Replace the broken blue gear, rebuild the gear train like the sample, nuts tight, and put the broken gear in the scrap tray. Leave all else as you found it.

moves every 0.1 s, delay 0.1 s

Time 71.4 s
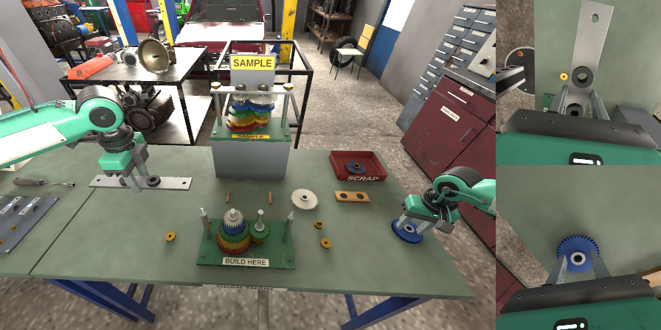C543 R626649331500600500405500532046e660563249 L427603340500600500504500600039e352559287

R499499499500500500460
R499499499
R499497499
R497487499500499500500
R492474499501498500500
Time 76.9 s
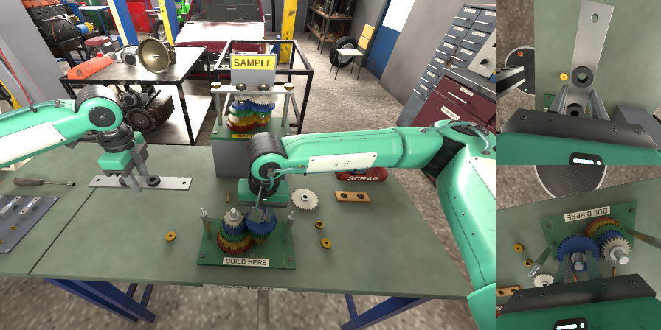C543 R508621322500600499400500504028e600563327 L428603340500600500504500600039e353559287

R501515500e501507499
R501510500e502506499
R501505500e500503500
hold
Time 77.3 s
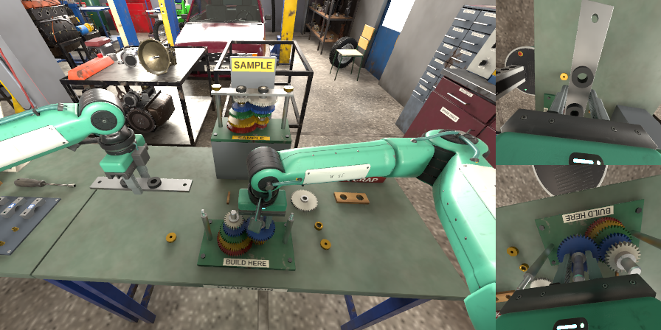C543 R508628323500600500400500504028e600568327 L428604340500600500504500600039e353559287

hold
hold
R501504500500500500514
hold
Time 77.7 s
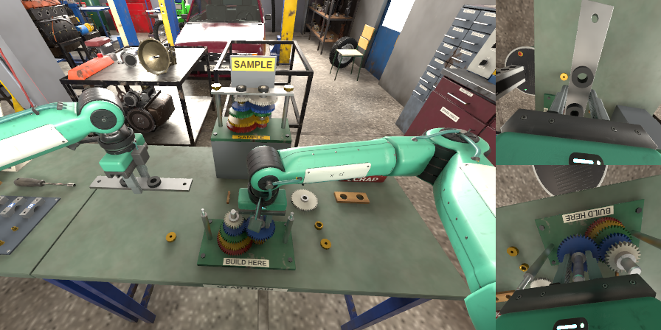C543 R508627323500600500400500504028e600568327 L428604340500600500504500600039e353559287

hold
hold
R501498498
R501490498
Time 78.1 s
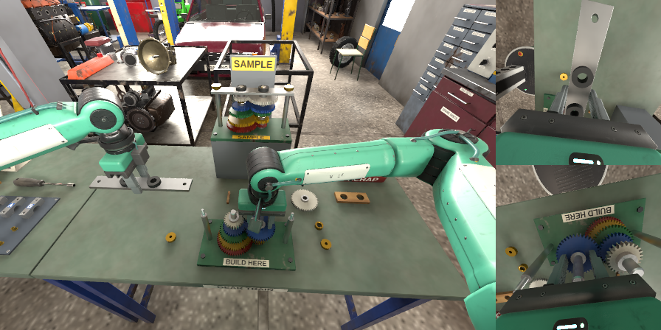C543 R508628323500600499400500504042e600568327 L428604340500600500504500600039e353559286

R501481499
R501474499
R501469498
R501467498
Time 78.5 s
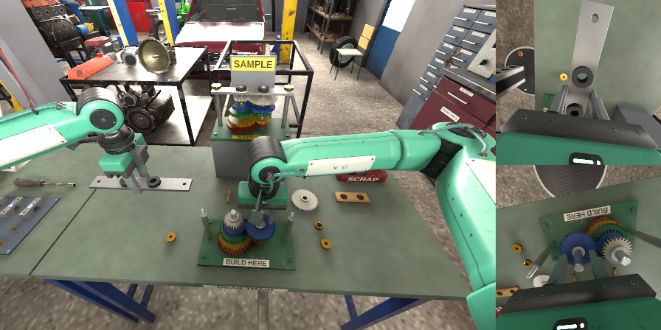C543 R508620322500600500400500504042e600564327 L428604340500600500504500600039e353559286

R503467499
R515472502
R528478506
R541486510
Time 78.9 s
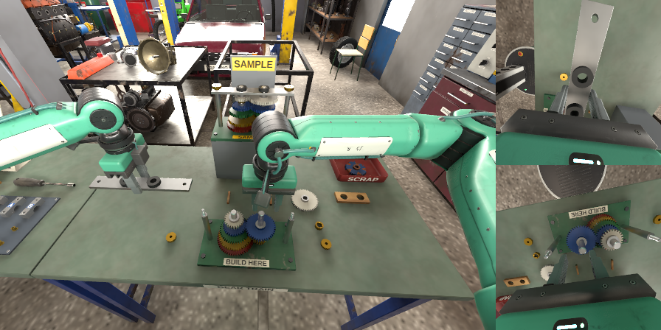C543 R512607324500600500400500504042e603557326 L428604340500600500504500600039e353559286

R549495511500500500504e544498474
R551503512e546501470
R549510512
R545520511
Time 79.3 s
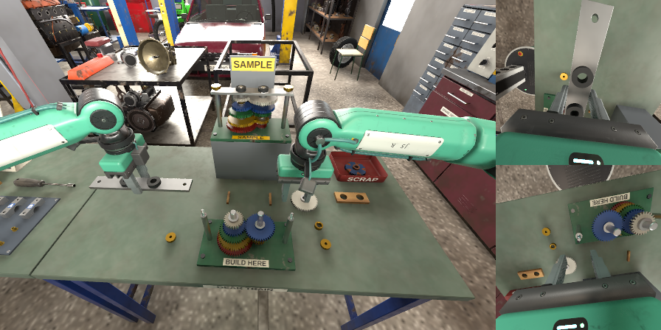C543 R532606329500600500400500504046e621556315 L428604340500600500504500600039e352559287

R540528510
R533536508
R527543506
R523546505
